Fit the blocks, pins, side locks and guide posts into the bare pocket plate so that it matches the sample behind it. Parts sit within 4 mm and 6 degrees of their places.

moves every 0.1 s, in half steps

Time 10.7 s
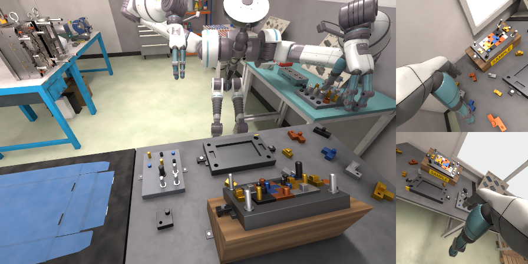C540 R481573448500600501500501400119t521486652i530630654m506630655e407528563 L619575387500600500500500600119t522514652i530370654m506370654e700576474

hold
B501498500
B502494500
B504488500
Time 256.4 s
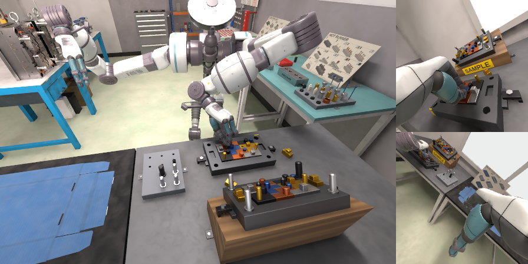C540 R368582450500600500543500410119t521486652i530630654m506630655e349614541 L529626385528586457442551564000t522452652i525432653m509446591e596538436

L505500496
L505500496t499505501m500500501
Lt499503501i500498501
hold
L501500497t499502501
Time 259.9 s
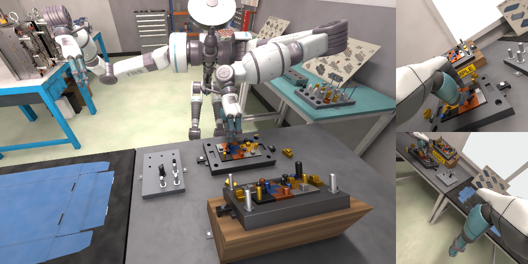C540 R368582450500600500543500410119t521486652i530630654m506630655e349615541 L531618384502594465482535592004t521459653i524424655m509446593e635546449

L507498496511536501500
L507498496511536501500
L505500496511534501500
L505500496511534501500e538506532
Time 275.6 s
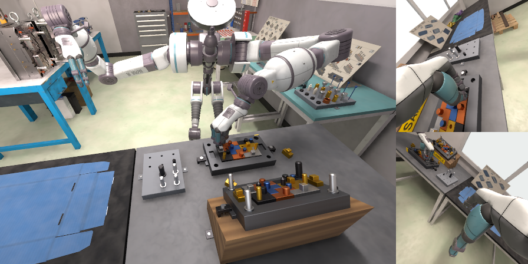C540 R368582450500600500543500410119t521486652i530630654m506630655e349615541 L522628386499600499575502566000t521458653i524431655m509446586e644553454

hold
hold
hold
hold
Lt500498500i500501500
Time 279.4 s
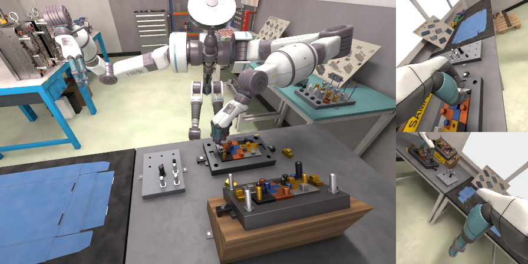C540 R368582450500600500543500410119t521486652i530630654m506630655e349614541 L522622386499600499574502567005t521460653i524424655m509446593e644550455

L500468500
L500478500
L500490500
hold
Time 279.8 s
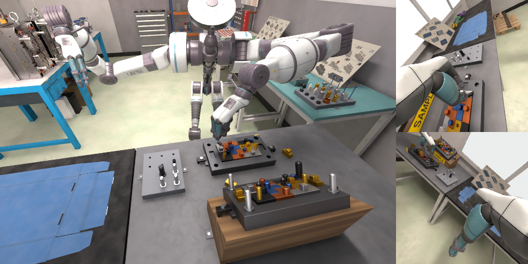C540 R368582450500600500543500410119t521486652i530630654m506630655e349614541 L522618387499600499574502567005t521460653i524424655m509446593e644548456

hold
hold
Lt500506502i499492502
Lt500522503i498475503
Lt500537502i498459501
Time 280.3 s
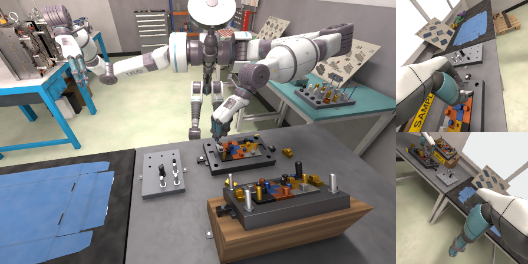C540 R368582450500600500543500410119t521486652i530630654m506630655e349614541 L522618387499600499574502567017t521467655i523414657m509446593e644548456

Lt501542498i499458496
Lt500534495i500472494
Lt500519496
hold
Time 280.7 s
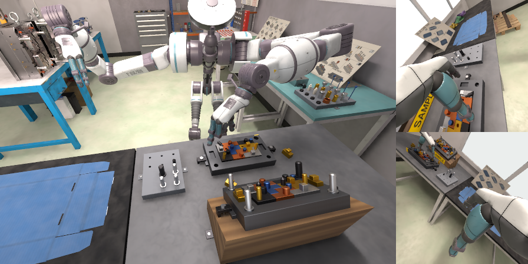C540 R368582450500600500543500410119t521486652i530630654m506630655e349614541 L522618387499600499574502567080t521511653i522377655m509446593e644548456

Li500494498
hold
hold
Lt500498501i499504501
Lt500495501i499508500
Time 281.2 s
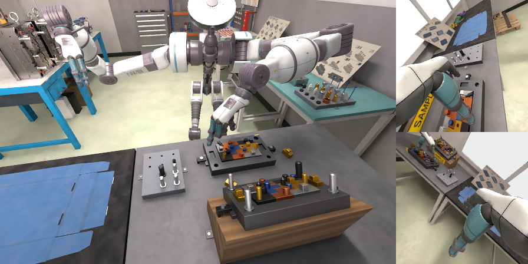C540 R368582450500600500543500410119t521486652i530630654m506630655e349614541 L522618387499600499574502567082t521513652i522375654m509446593e644548456

Lt500491501i500510500
Lt500489501i500509499
Lt500489501i500508500
Lt500493499i500509500
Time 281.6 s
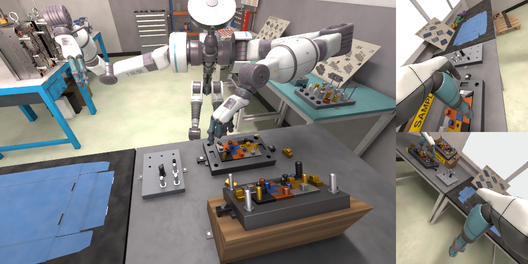C540 R368582450500600500543500410119t521486652i530630654m506630655e349614541 L522618387499600499574502567063t521500655i521388655m509446593e644548456

Lt500496498i500511495
Lt500494499i501511489
Lt500492500i502510485
Lt500491499i503508486
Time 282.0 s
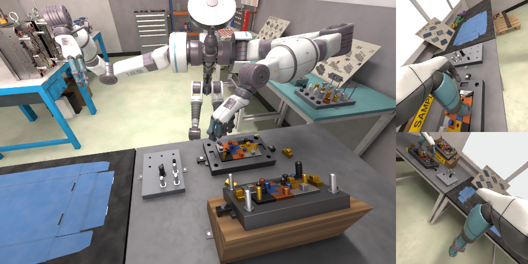C540 R368582450500600500543500410119t521486652i530630654m506630655e349614541 L522618387499600499574502567048t521493653i523404644m509446593e644548456

Lt501490492i503509491
Lt502488484i502509496
Lt502489482i501509499
Lt501491488i500505500
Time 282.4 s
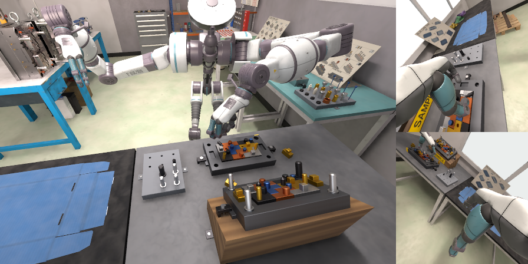C540 R368582450500600500543500410119t521486652i530630654m506630655e349614541 L522618387499600499574502567027t524478639i526415635m509446593e644548456

Lt500491494i500505500
Lt500491498
Lt500493499
Lt500497500i500501500
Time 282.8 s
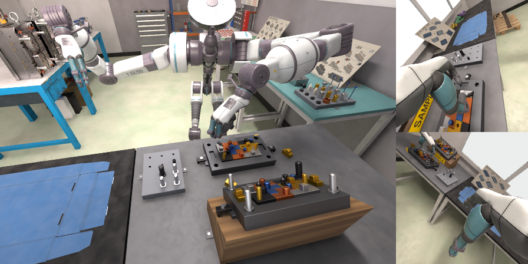C540 R368582450500600500543500410119t521486652i530630654m506630655e349614541 L522618387499600499574502567015t524468633i526420635m509446593e644548456

Lt500498500
Lt500498500
Lt500501500i500501500
Lt500499499i500502499m500500498
L500498500t500499500i500500501m499500500
Li500501500
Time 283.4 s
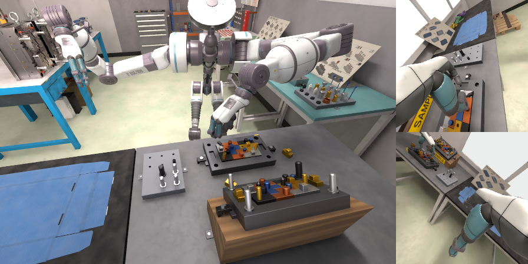C540 R368582450500600500543500410119t521486652i530630654m506630655e349614541 L522618387499600499574502567011t524465633i526421635m509446592e644548456

L500496500t500499500m500500498
L500494500t500498500i500499500m500500501
L500492500i500499500
L500494500
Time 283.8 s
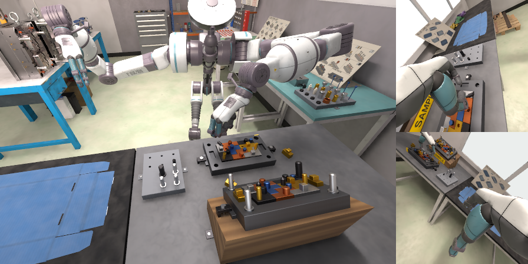C540 R368582450500600500543500410119t521486652i530630654m506630655e349614541 L522617387499600499574502567010t524464633i526421635m508446593e644548456

L500494500
L500494500
L502494499
L502496499
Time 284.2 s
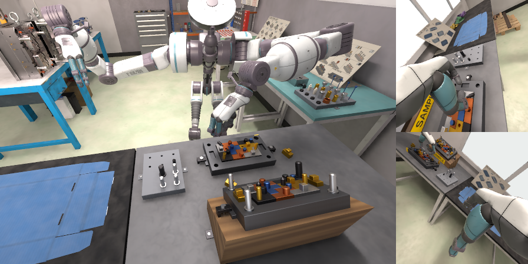C540 R368582450500600500543500410119t521486652i530630654m506630655e349614541 L522616387499600499574502567010t524463633i526420635m508446593e644548456

hold
L500498500
L500500500
L500502500
L501506502
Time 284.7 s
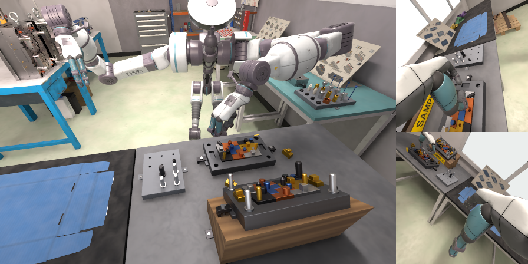C540 R368582450500600500543500410119t521486652i530630654m506630655e349614541 L522615386499600499574502567010t524463633i526420635m508446593e645548456

L503506501
L502508499
L500510500
L500514500e497498499
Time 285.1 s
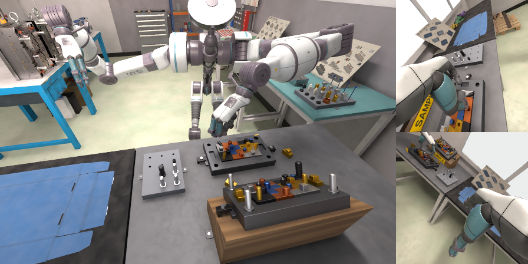C540 R368582450500600500543500410119t521486652i530630654m506630655e349614541 L523617387499600499574502567010t524463633i526420635m508446593e645549456

L500516500
L502516499
L503518501
L500520500
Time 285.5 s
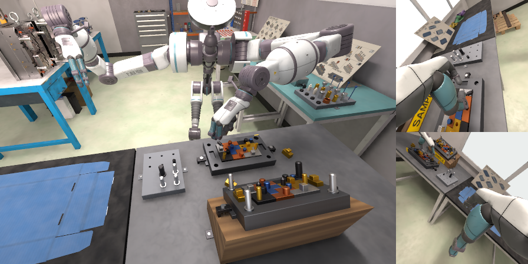C540 R368582450500600500543500410119t521486652i530630654m506630655e349614541 L523620387499600499574502567010t524463633i526420635m508446593e645549456

L500520500
L500520500
L501516502
L501514502
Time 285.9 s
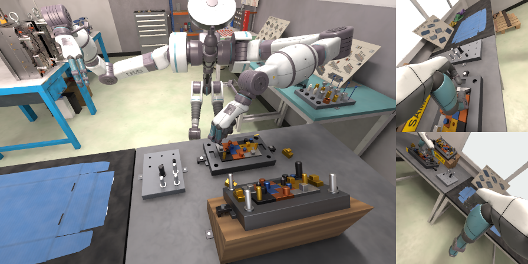C540 R368582450500600500543500410119t521486652i530630654m506630655e349614541 L523624387499600499574502567010t524463633i526420635m508446593e645551455

L502512499
L502510499
L500508500
L500506500
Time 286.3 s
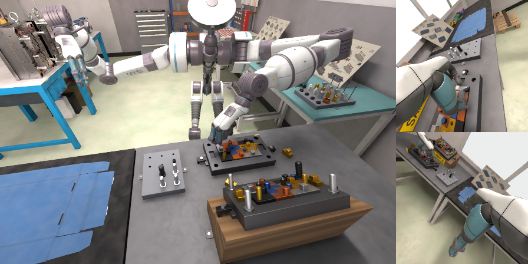C540 R368582450500600500543500410119t521486652i530630654m506630655e349614541 L523626387499600499574502567010t524463633i526420635m508446593e645552455

L500506500
hold
hold
hold
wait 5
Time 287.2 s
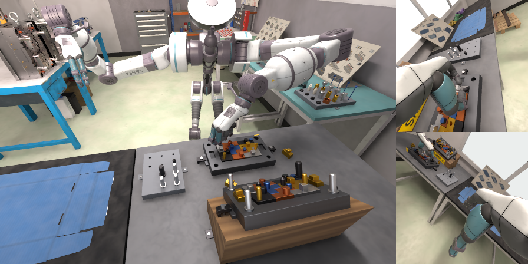C540 R368582450500600500543500410119t521486652i530630654m506630655e349614541 L523627387499600499574502567010t524463633i526420635m508446593e645553455

L498512501497500499500e496492499
L498524501497500497500e494498496
L500526500497500497500e496506495
L500520500e499508496
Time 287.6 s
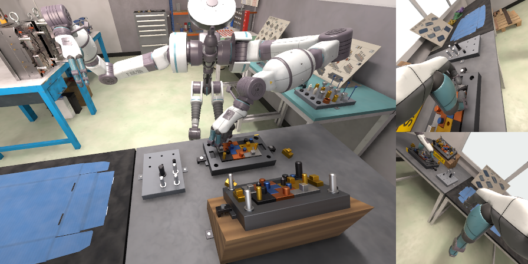C540 R368582450500600500543500410119t521486652i530630654m506630655e349614541 L523631387500600497574502567010t524463633i526420635m508446593e644553454

L500516500e499508496
L500510500e499504498
hold
L500502500
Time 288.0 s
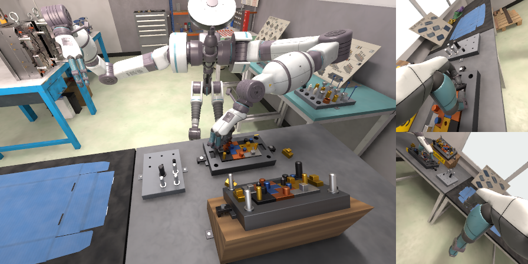C540 R368582450500600500543500410119t521486652i530630654m506630655e349615541 L523633387500600497574502567010t524463633i526420635m508446593e644554453

L500502500
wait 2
Lt500497500i500503500
Lt500496500i500504500
Li500504500
Lt500497500i500504500
